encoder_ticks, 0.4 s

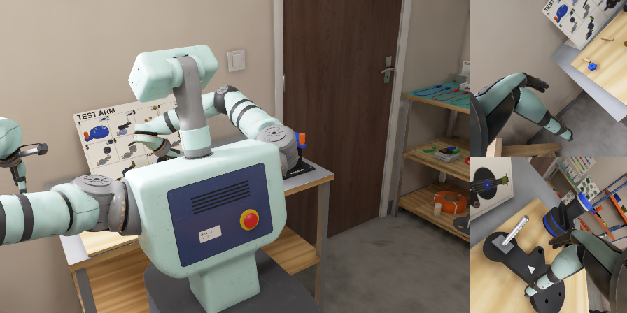R joints 111 33 -101 83 -131 132 -63, 517 -117 59, 0 -1 -100, -12 -99 1, 81, tips 13 -10 103, 18 89 104, 3 90 105. L joints 102 136 -66 142 126 -77 57, 336 362 234, 0 0 -100, -100 0 0, 81, tips 13 10 103, 18 -89 104, 3 -90 105. Torso joints 193. Base. Camera -707 327 692, 80 -44 -41, -50 -87 -5
3313,2423,904,2993,563,3553,1327,81,13,-10,103,18,89,104,3,90,105,3204,3594,1291,3663,3476,1168,2695,81,13,10,103,18,-89,104,3,-90,105,193,0,0,2048

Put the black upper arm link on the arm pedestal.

3314,2443,897,3004,561,3542,1318,81,13,-10,103,18,89,104,3,90,105,3204,3594,1291,3663,3476,1168,2695,81,13,10,103,18,-89,104,3,-90,105,193,0,0,2048
